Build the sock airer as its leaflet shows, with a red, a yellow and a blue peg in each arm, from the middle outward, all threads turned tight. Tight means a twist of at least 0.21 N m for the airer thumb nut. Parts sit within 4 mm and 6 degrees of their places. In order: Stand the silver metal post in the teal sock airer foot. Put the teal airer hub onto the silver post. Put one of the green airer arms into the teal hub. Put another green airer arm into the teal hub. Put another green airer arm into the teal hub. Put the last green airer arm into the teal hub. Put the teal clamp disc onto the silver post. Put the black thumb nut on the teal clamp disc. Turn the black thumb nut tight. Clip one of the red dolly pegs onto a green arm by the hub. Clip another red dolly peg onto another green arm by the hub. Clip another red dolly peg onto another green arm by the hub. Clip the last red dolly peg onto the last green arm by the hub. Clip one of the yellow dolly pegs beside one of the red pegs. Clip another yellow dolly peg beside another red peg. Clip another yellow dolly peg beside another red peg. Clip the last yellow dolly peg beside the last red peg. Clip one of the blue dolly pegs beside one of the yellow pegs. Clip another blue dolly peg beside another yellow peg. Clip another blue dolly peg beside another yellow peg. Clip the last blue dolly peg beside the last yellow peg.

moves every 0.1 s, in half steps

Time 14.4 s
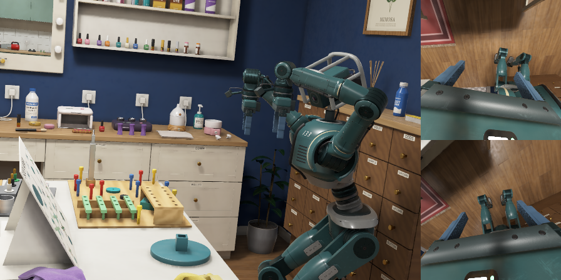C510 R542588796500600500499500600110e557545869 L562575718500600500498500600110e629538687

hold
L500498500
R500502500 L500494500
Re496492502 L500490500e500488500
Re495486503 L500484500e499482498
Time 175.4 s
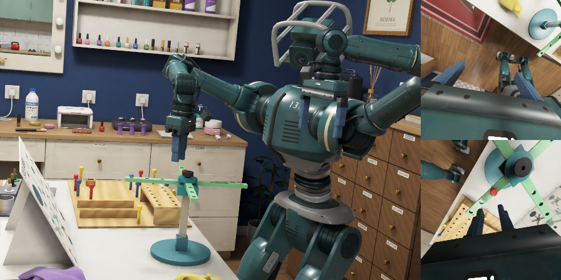C510 R482589647500600500465500406031e473528722 L569551583500600500446500584110e643506595

R420518581500496500500
R420524583500496500500
R418528584500496500500
R420528583502494499500
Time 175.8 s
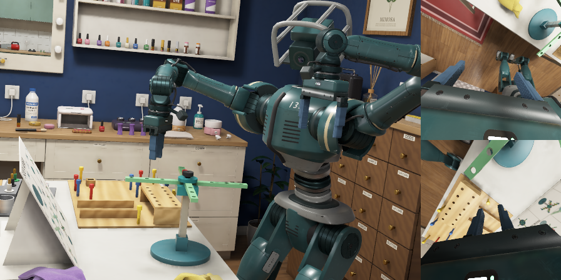C510 R464594665500600499468499405031e469533741 L569550583500600500446500584110e643506595

R419528582e501518565
R419528582501496502500
R417528582501496502500
R420528583500496500500
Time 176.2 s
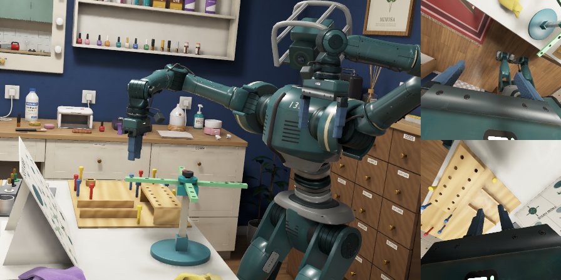C510 R445601684500600500471500404031e470538755 L569550583500600500446500584110e643506595

R420528583500494500500
R419528582
R417530582501496502500
R420534581501494502500e501518515
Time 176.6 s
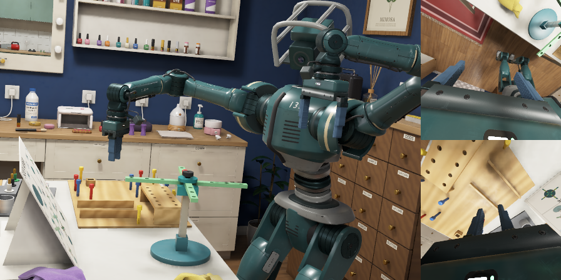C510 R427607702501600500475500403031e471543763 L569550583500600500446500584110e643506595

R422540580e499518507
R431550571500496500500e497524499
R439560560e495532491
R458564540499498503500e491530487
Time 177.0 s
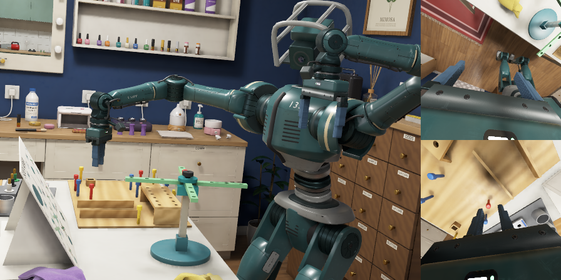C510 R412618718501600500477500403031e470549763 L569551583500600500446500584110e643506595

R475562522
R490548507
R498532501
R499514498
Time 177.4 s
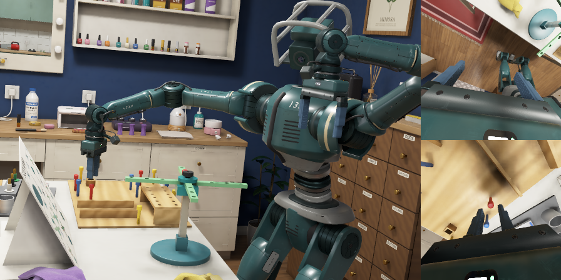C510 R409629721500600499478500402031e469553761 L569550583500600500446500584110e643506595

hold
hold
hold
hold
R500510500
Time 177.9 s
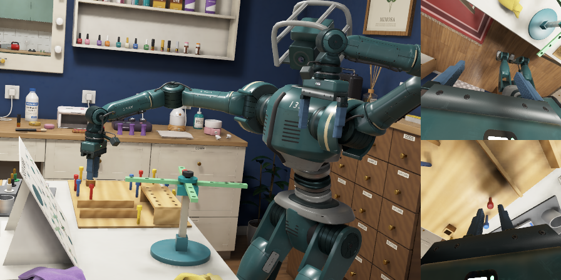C510 R408629721500600499478499402031e469554761 L569550583500600500446500584110e643506595

R500522500
R500528500500498500500
R500528500
R500524500
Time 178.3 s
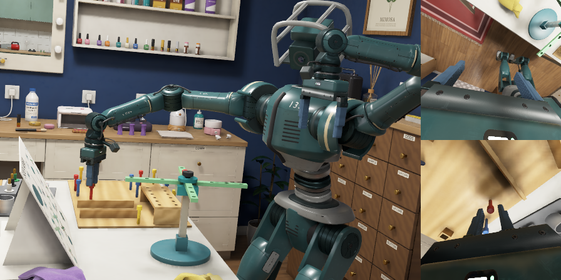C510 R409635721500600500479500402031e469556760 L569550583500600500446500584110e643506595

R500518500
R501510502
hold
hold
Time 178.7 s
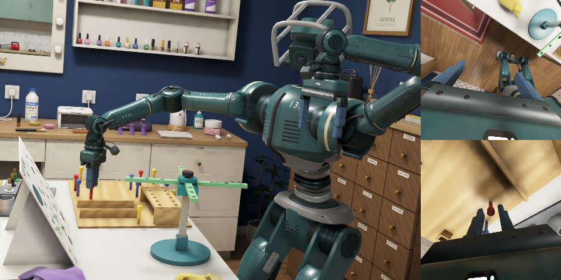C510 R409637721500600499479499402031e469557759 L569550583500600500446500584110e643506595

R498500501502500499469
hold
R500500500500500500500
hold
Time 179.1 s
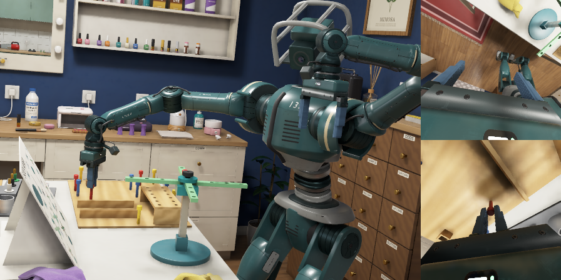C510 R408637721500600500479500402015e469557759 L569550583500600500446500584110e643506595

hold
hold
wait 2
R500484500
R501464497
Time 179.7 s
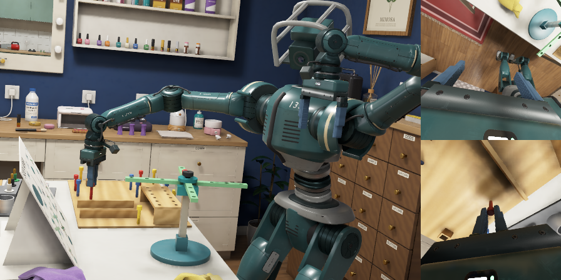C510 R408636721500600500479500402015e469557759 L569550583500600500446500584110e643506595

R507436492500496500500
R518418486500492500500
R533410469500482500500
R551412450499472498500
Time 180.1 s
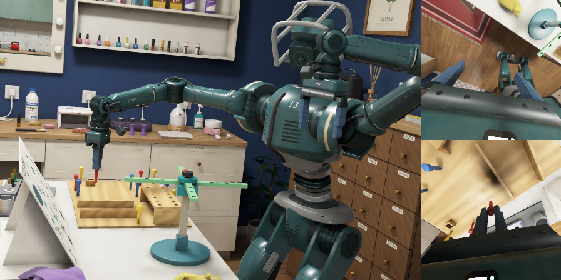C510 R412619718500600500486500401015e470550764 L569550583500600500446500584110e643506595

R566420436499464498500
R575432428502458499500e503466496
R578446425502456499500e499468485
R582454420499454498500e498472479
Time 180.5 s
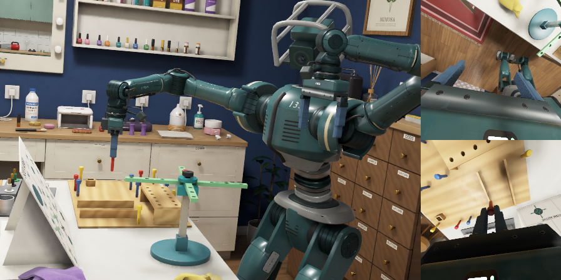C510 R430602700500600500520500402015e471542764 L569550583500600500446500584110e643506595

R585458417499454498500
R585460417500454500500
R585460417500452500500
R586460418499452498500
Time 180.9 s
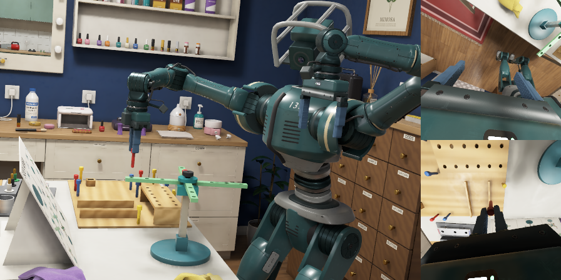C510 R449593682500600500554500416015e470537756 L569550583500600500446500584110e643506595

R584460419499454498500
R583462418500454500500e499468435
R583462418500454500500
R584460419500454500500
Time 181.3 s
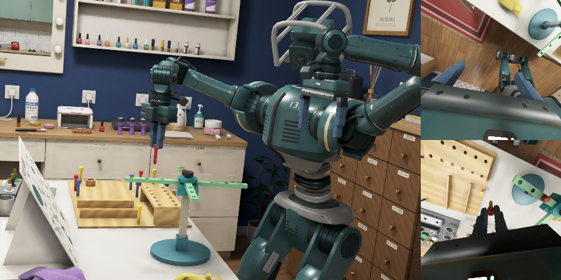C510 R468585664500600500580500440015e470531741 L569551583500600500446500584110e643506595

R582460420500454500500
R583460418499454498500
R581462418499454498500
R582464420498454501500
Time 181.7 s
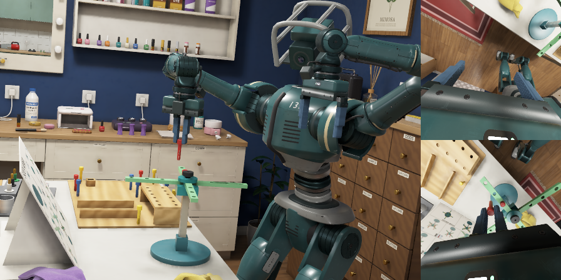C510 R484577648500600500595500468015e473526723 L569551583500600500446500584110e643506595

R586468418498452501500
R584476419500454500500e543484410
R574494427500460500500
R559512441497466499500
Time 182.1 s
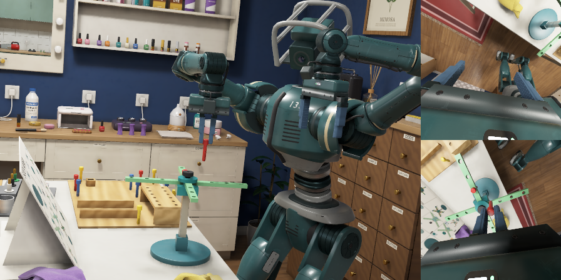C510 R504573629500600500600500505015e482523703 L570551583500600500446500584110e643506595

R542532460497476499500
R525542475500486500500
R511538487500494500500
R503530496
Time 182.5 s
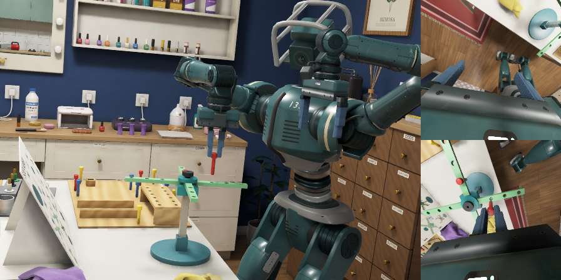C510 R509581625500600500599500515015e485527696 L569551583500600500446500584110e643506595

R500516500
hold
hold
R500502500
R500504500
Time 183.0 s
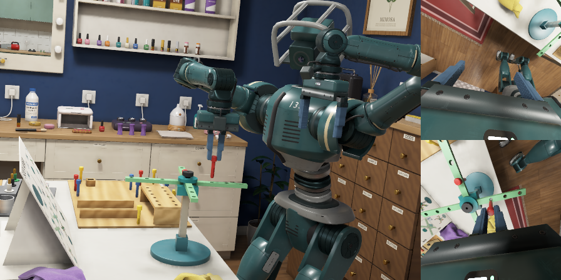C510 R509582625500600500599500514015e485528696 L569550583500600500446500584110e643506595

R501508502
R501510502
R499512503
R500510500
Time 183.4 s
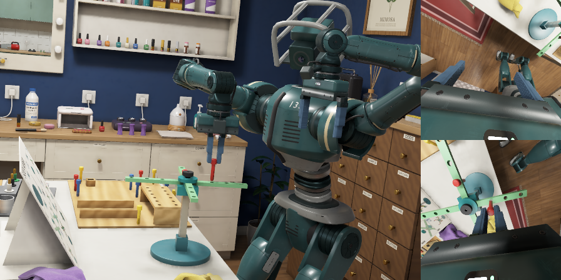C510 R509584625500600500599500514015e484529696 L569550583500600500446500584110e643506595

R500510500
R500510500
R500510500
R500510500
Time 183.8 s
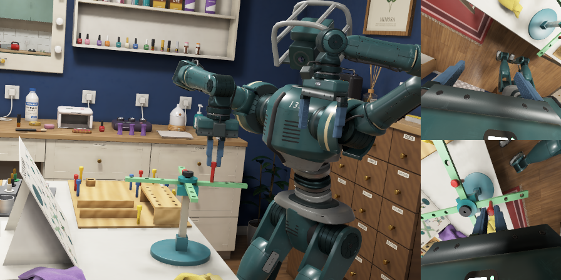C510 R509587625500600500599500514015e484530696 L569550583500600500446500584110e643506595

R500512500
R500512500
R500510500
R500510500
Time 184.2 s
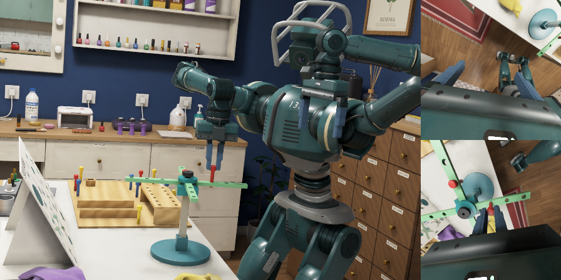C510 R509589625500600500599500514015e483531696 L569550583500600500446500584110e643506595

R500510500
R500510500
R500510500
R500510500
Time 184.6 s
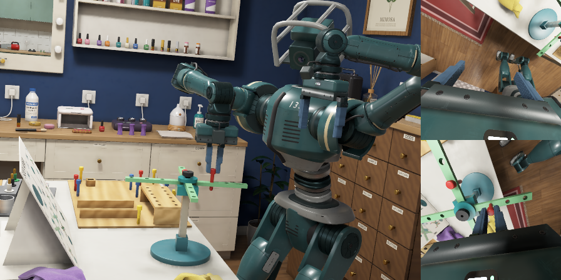C510 R509591625500600500599500514015e483533696 L569550583500600500446500584110e643506595

R500510500
R500512500
R500512500
R500510500
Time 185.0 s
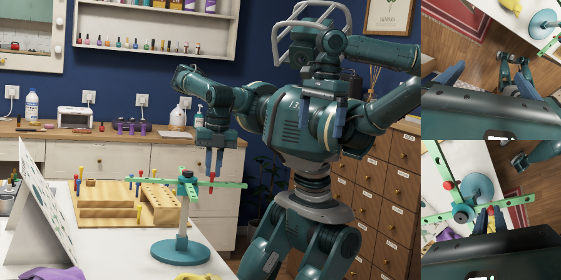C510 R509594625500600500599500514015e483534696 L569550583500600500446500584110e643506595

R500510500
R500510500
R500510500
R500510500
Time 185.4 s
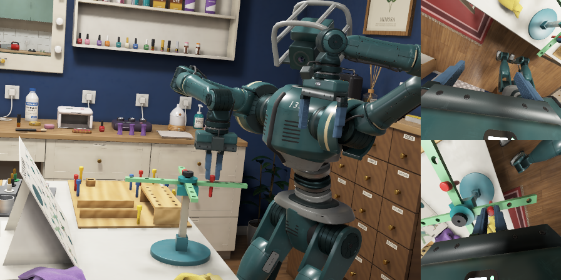C510 R509596625500600500599500514015e483535695 L569550583500600500446500584110e643506595

R500508500
R500506500
hold
hold
hold
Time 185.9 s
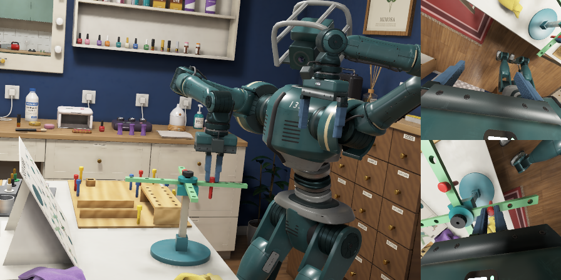C510 R509597625500600500599500514015e482535695 L569550583500600500446500584110e643506595

R500500500500500500513
hold
hold
hold
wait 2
